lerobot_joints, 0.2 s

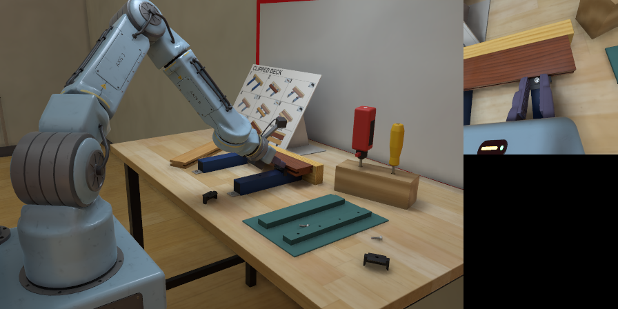R joints -50 54 -41 115 6 -35 -129, 648 160 60, 82 -1 -58, -1 -100 0, 18. Torso joints 518. Base. Camera -52 -665 431, 52 80 -31, 84 -55 0
{"j1.pos": -50.2, "j2.pos": 54.5, "j3.pos": -40.8, "j4.pos": 115.0, "j5.pos": 5.8, "j6.pos": -34.8, "j7.pos": -128.8, "grip.pos": 25, "t1.pos": 517.5, "forward.pos": 0.0, "left.pos": 0.0, "turn_left.pos": 0.0}

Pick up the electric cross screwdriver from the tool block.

{"j1.pos": -50.2, "j2.pos": 53.9, "j3.pos": -41.0, "j4.pos": 115.6, "j5.pos": 5.6, "j6.pos": -35.0, "j7.pos": -128.8, "grip.pos": 32, "t1.pos": 517.6, "forward.pos": 0.0, "left.pos": 0.1, "turn_left.pos": 0.0}
